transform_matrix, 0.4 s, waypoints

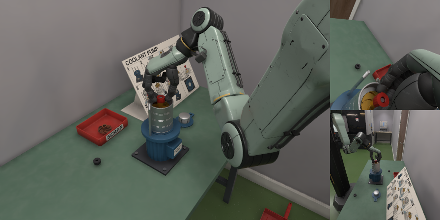R 518 -186 258, 0 0 -100, 84 54 0, 23, tips 20 33 149, 31 76 150, 8 75 150, -14 48 79. Camera 85 327 678, 51 -63 -58, -77 -63 1
matrix: -0.542 0.840 0.003 0.518 0.840 0.542 0.003 -0.186 0.001 0.004 -1.000 0.258; gripper: 0.023; thumb: 0.020 0.033 0.149; index: 0.031 0.076 0.150; middle: 0.008 0.075 0.150; ring: -0.014 0.048 0.079

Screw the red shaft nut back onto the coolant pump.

matrix: 0.037 0.999 -0.001 0.517 0.999 -0.037 -0.002 -0.186 -0.002 -0.001 -1.000 0.258; gripper: 0.003; thumb: 0.027 0.088 0.120; index: 0.026 0.046 0.137; middle: 0.006 0.049 0.136; ring: -0.014 0.048 0.075
